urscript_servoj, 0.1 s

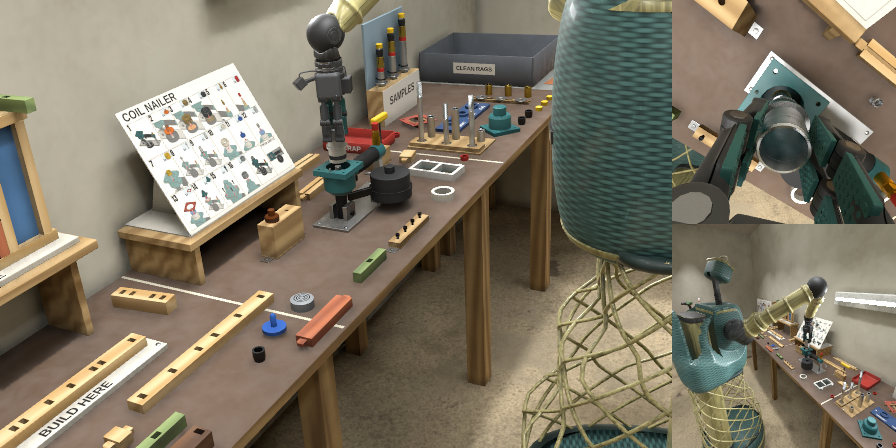R joints 139 43 26 112 116 57 40, 681 -324 230, 0 0 -100, 3 -100 0, 40. Torso joints 654. Base. Camera 274 1486 845, 21 -88 -42, -98 -19 -9
servoj([2.4240, 0.7583, 0.4452, 1.9579, 2.0269, 0.9888, 0.6911])
rq_move(164)
set_torso([0.654])
set_base([0.000, 0.000, 0.0000])

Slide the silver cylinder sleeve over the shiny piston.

servoj([2.4081, 0.7514, 0.4459, 1.9565, 2.0201, 0.9749, 0.6986])
rq_move(179)
set_base([0.000, 0.000, 0.0003])
